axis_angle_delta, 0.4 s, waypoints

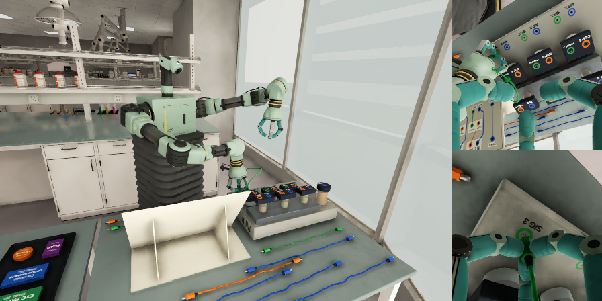R 483 110 91, 6 13 -99, 33 93 14, 8, tips 0 -12 131, 11 6 131, -10 6 131. L 554 229 369, -3 -8 -100, 38 92 -9, 30, tips 0 23 133, 20 -12 132, -20 -11 133. Base. Camera 1111 -677 658, -64 69 -33, 72 69 4

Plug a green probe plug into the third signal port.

right position: 0.0 0.0 -0.6; gripper: 0.0; thumb: 0.0 1.5 -1.4; index: -1.9 -1.2 -1.6; middle: 2.0 -0.7 -1.4
left position: 0.0 0.0 0.0; thumb: 0.0 0.0 0.0; index: 0.0 0.0 0.0; middle: 0.0 0.0 0.0
base: 0.0 0.0 0.0
